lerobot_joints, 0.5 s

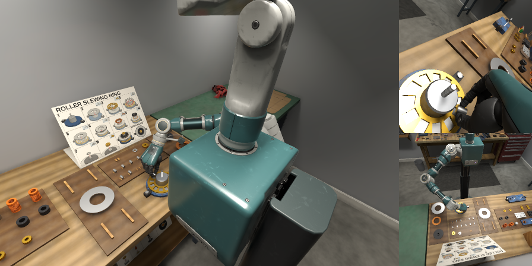R joints 51 49 -72 91 102 -66 -75, 457 -124 50, -2 0 -100, -24 97 1, 2, tips 15 34 124, 16 58 125, 7 44 66, -10 41 59, -21 40 53. Torso joints 820. Base. Camera -78 294 757, 49 -66 -57, -75 -65 11
{"j1.pos": 51.3, "j2.pos": 49.0, "j3.pos": -71.8, "j4.pos": 91.2, "j5.pos": 101.9, "j6.pos": -65.7, "j7.pos": -75.0, "grip.pos": 2, "thumb_x.pos": 14.6, "thumb_y.pos": 33.7, "thumb_z.pos": 124.3, "index_x.pos": 15.9, "index_y.pos": 58.2, "index_z.pos": 125.4, "middle_x.pos": 6.6, "middle_y.pos": 44.1, "middle_z.pos": 66.5, "ring_x.pos": -9.6, "ring_y.pos": 41.0, "ring_z.pos": 59.2, "little_x.pos": -21.4, "little_y.pos": 40.2, "little_z.pos": 53.5, "t1.pos": 819.8, "forward.pos": 0.0, "left.pos": 0.0, "turn_left.pos": 0.0}

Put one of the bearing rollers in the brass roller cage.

{"j1.pos": 50.2, "j2.pos": 48.3, "j3.pos": -71.8, "j4.pos": 89.7, "j5.pos": 101.9, "j6.pos": -64.3, "j7.pos": -74.6, "grip.pos": 0, "thumb_x.pos": 15.0, "thumb_y.pos": 39.3, "thumb_z.pos": 123.1, "index_x.pos": 16.5, "index_y.pos": 52.6, "index_z.pos": 124.0, "middle_x.pos": 6.6, "middle_y.pos": 44.0, "middle_z.pos": 66.3, "ring_x.pos": -9.6, "ring_y.pos": 41.2, "ring_z.pos": 59.1, "little_x.pos": -21.0, "little_y.pos": 39.7, "little_z.pos": 54.0, "t1.pos": 819.8, "forward.pos": 0.0, "left.pos": 0.1, "turn_left.pos": 0.0}
